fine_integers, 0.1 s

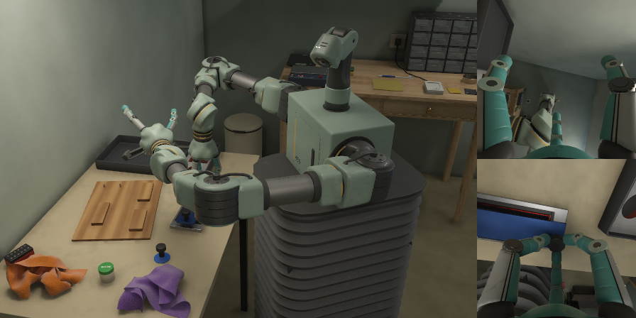R 325 -291 67, 3 -1 -100, -77 -64 -2, 23, tips 0 -20 146, 17 10 146, -16 10 145. L 485 -265 303, 8 -100 4, 71 8 70, 142, tips 0 82 147, 71 -41 147, -71 -41 147. Base. Camera 601 1049 915, -25 -83 -49, -96 29 -2
32497,-29148,6690,-28413,13309,-527,2308,0,-1971,14594,1702,1019,14574,-1648,960,14534,48475,-26464,30258,14126,6613,-5675,14210,0,8198,14659,7105,-4103,14656,-7101,-4098,14658,0,0,0

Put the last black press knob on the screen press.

32494,-29226,6445,-28437,13314,-523,850,-100,-725,13999,309,130,13838,-327,159,13913,48689,-27644,26403,15725,9440,-6320,14210,0,8202,14656,7110,-4106,14652,-7111,-4104,14652,-3,0,3
